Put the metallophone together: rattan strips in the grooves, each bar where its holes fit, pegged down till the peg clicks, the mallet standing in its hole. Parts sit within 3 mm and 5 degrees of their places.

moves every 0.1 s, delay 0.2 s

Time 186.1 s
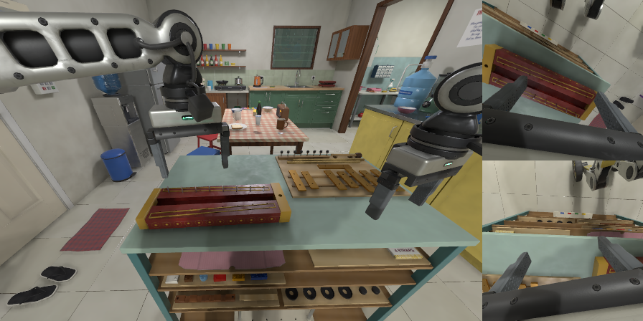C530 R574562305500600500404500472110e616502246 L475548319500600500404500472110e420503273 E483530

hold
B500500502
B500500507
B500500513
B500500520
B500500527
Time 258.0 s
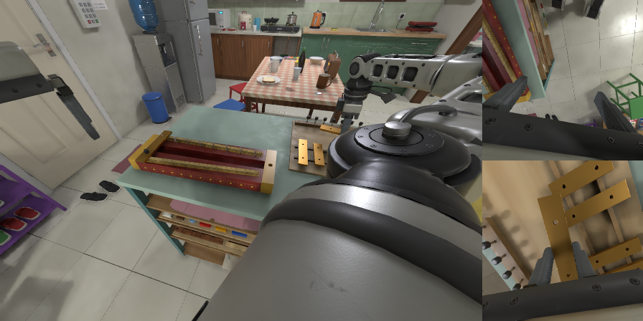C544 R591587372513599493449501414032e596521306 L426541292500600500436500423110e406497224 E449544

R445495494500512501500
R445495494500512500500
R445495494500513500500
R445495494500513501500
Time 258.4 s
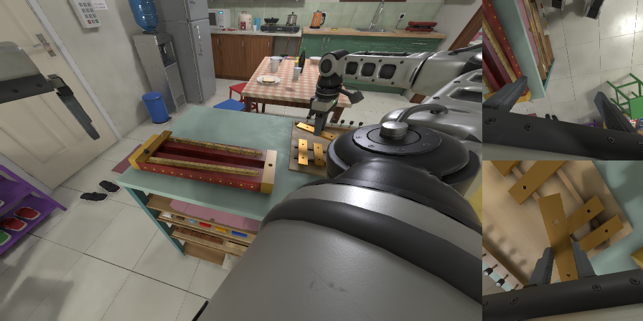C544 R566585370511599491433501426032e594522310 L426541292500600500436500423110e406497224 E449544

R445495494499513501500
R445495494499513500500
R446495494500513500500
R446494494501513500500
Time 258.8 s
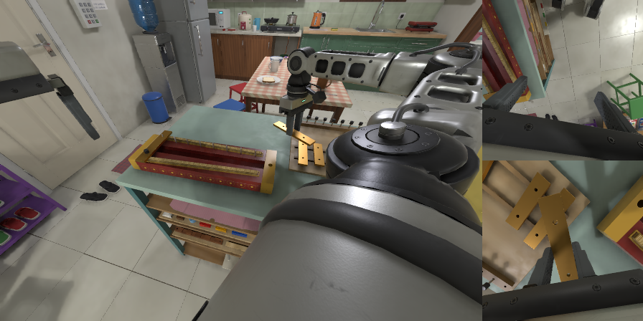C544 R542584367509599489420500441032e587525320 L426541292500600500436500423110e406497224 E449544

R445494494500513501500
R445495494500513501500
R446495494500513500500
R446494494500512500500
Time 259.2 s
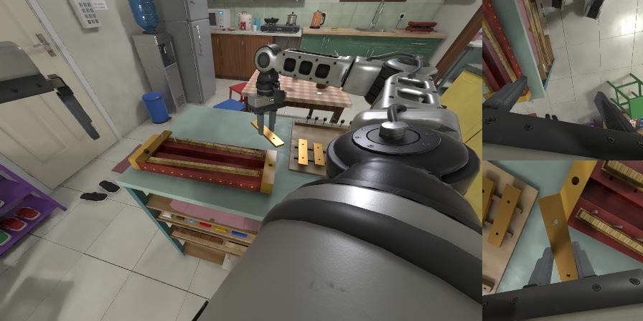C544 R517582365506599487409500458032e576530331 L426541292500600500436500423110e406497224 E449544

R445494494500512500500e459508519
R445494494500513500500e458504516
R445494494501513501500
R446495494501513501500
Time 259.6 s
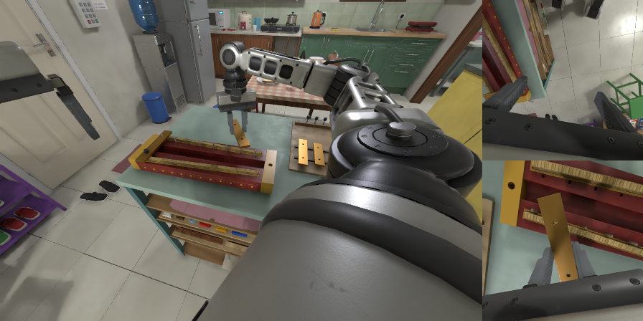C544 R493579362504599486403501476032e559535340 L426541292500600500436500423110e406497224 E449544

R446495495500513500500
R446494495500512500500
R445494494500512501500
R445495494501513501500
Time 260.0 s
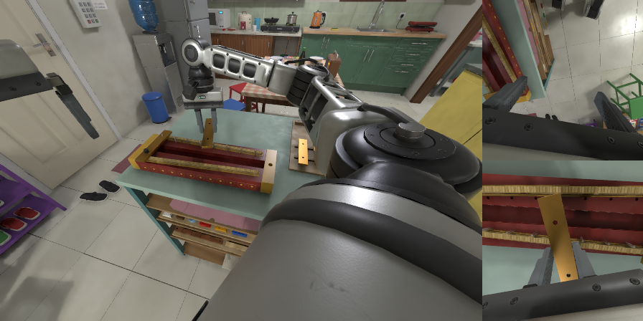C544 R469577360502599486400501496032e538536345 L426541292500600500436500423110e406497224 E449544

R447497494501513500500
R452505495500511500500
R459514496500509501500
R475518498501506501500
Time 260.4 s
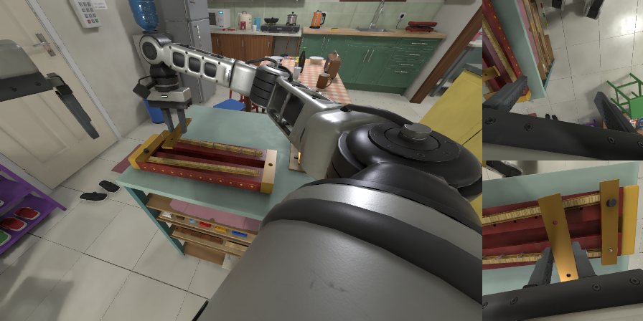C544 R445576357499599486401501515032e515536344 L426541292500600500436500423110e406497224 E449544

R490517500
R499511501
hold
hold
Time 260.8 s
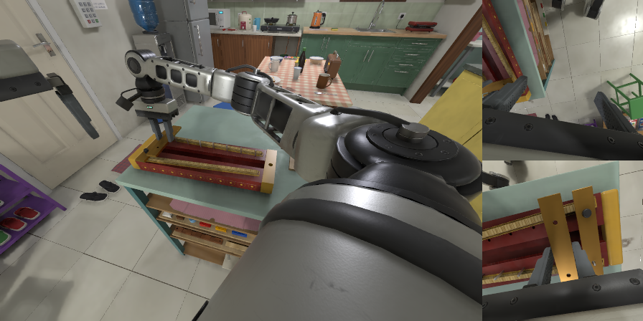C544 R435584357498599487403501523032e504538340 L426541292500600500436500423110e406497224 E449544

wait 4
R501498500
hold
hold
hold
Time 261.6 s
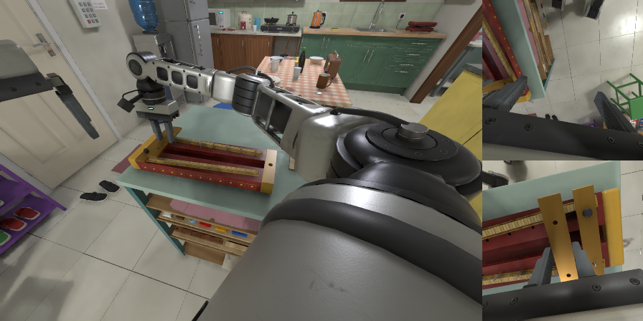C544 R436584357497599487403500522032e505539340 L426541292500600500436500423110e406497224 E449544

R500503500
R500507500499501500500e501500500
R500510500
R500510500500500500500
R500509500
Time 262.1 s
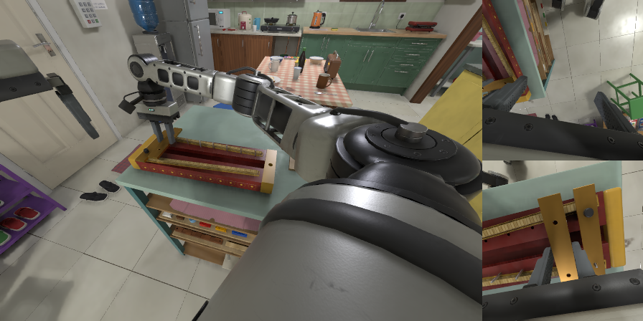C544 R436586357497599486403501523032e505539340 L426541292500600500436500423110e406497224 E449544

R500507500500500500510
R500504500500500500507
hold
hold
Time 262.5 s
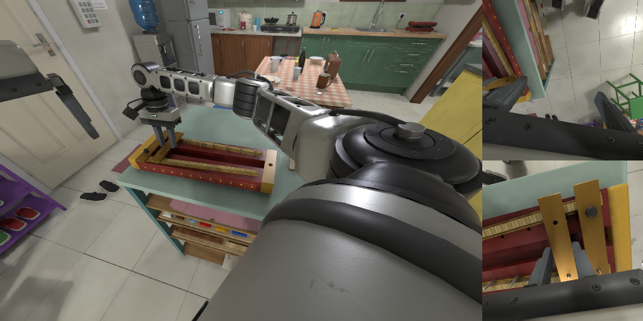C544 R436590357497599486403501523039e505541340 L426541292500600500436500423110e406497224 E449544

hold
R500500499
hold
R500500500
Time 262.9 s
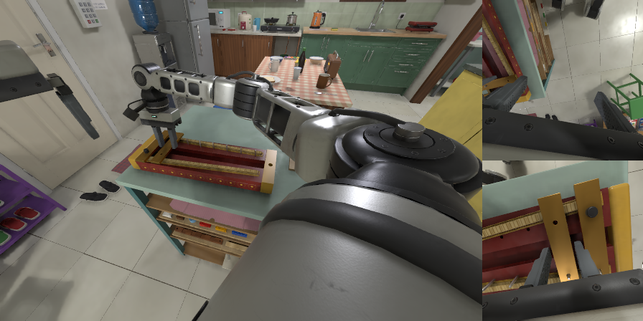C544 R436591357498599486403501523039e505541340 L426541292500600500436500423110e406497224 E449544

hold
R500499500
R500492500
R502483501
R510479504501500500500
R521480508502500500486
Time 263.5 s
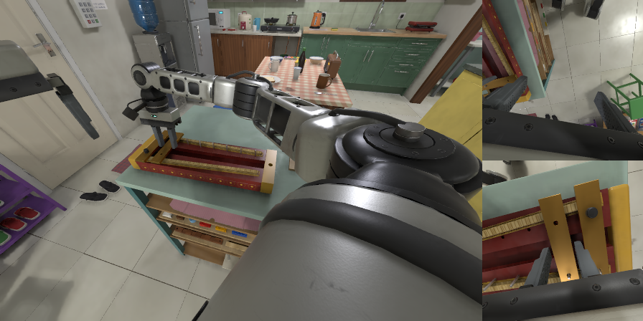C544 R436589357498599486403501523039e505540340 L426541292500600500436500423110e406497224 E449544

R535488514502501500500
R545495519502501499500
R549499521503500499500e544496508
R550500520503500499500
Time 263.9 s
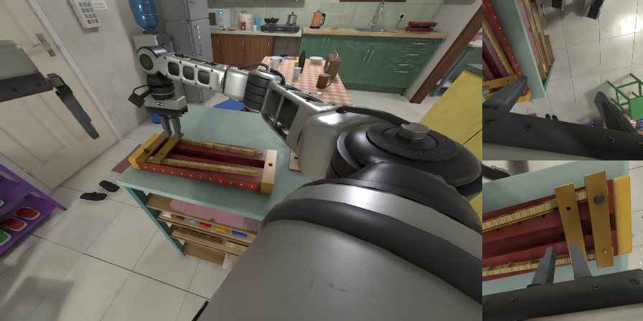C544 R445581360497599489403500523025e514538343 L426541292500600500436500423110e406497224 E449544

R550500520503500499500
R550501520503500499500
R549500521503501499500
R550499521502501499500
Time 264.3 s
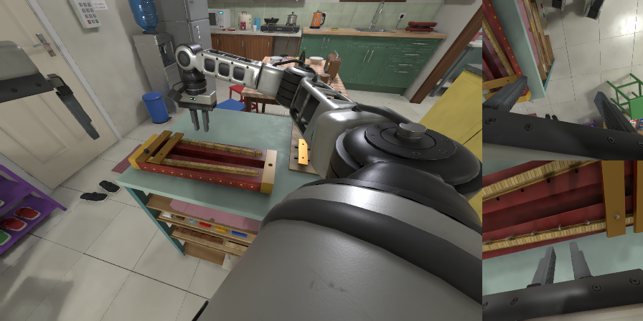C544 R467581369498600494403500524025e534537345 L426541292500600500436500423110e406497224 E449544

R550500520502500499500
R550500520503500499500
R550500520503501499500
R550499521503501499500
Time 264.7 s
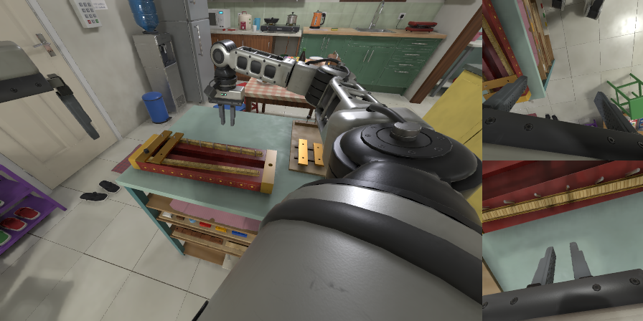C544 R489581378499600498403500524025e551536343 L426541292500600500436500423110e406497224 E449544

R550500521503500498500
R550500520504500498500
R549499520504501499500
R550499521503501499500
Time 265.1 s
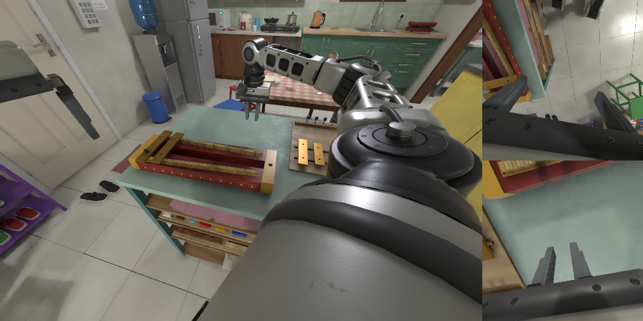C544 R512581387501600502403500525025e564533338 L426541292500600500436500423110e406497224 E449544

R549500521503500499500
R550500520503500499500
R550500520503501499500
R550499521503501499500
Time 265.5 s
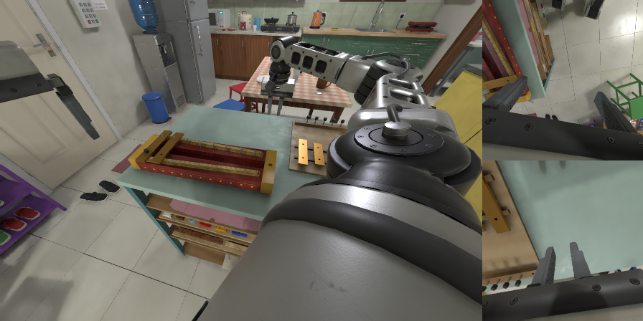C544 R534581396502600508403500526025e573531333 L426541292500600500436500423110e406497224 E449544

R550499521503500499500
R549500520504500499500
R547504519504501499500
R542507517503501499500
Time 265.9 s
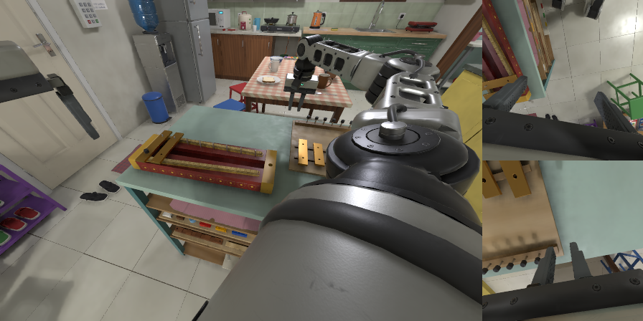C544 R556581406503599512403500526025e576530330 L426541292500600500436500423110e406497224 E449544

R527512512502500499500
R513514506
R505509502
hold
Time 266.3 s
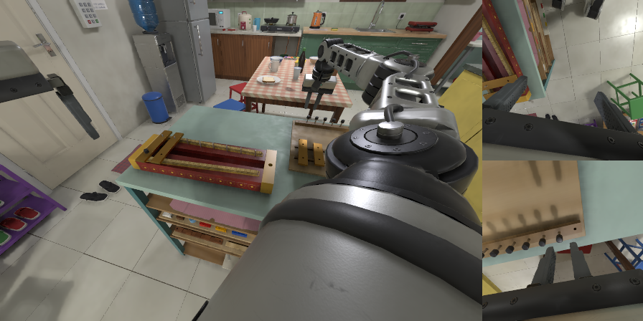C544 R574584412504599516404500527025e575531332 L426541292500600500436500423110e406497224 E449544

hold
hold
hold
R499500500
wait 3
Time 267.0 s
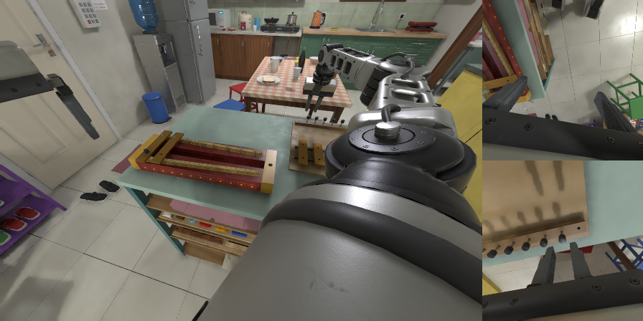C544 R575586413505599516404500527025e574531332 L426541292500600500436500423110e406497224 E449544

R499509500
R499517500
R500519500
R501516500
R500509500
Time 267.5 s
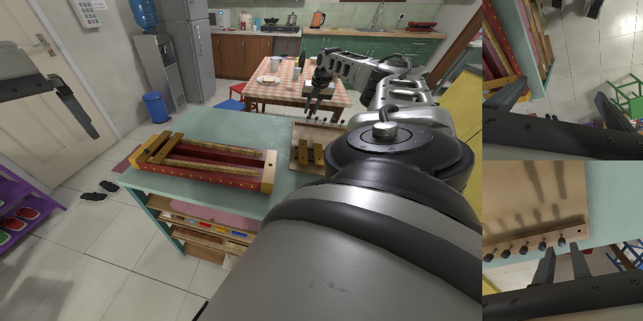C544 R575590413505599516404500527025e574531332 L426541292500600500436500423110e406497224 E449544

R500503500
R500500500
R500500500500500500475
hold
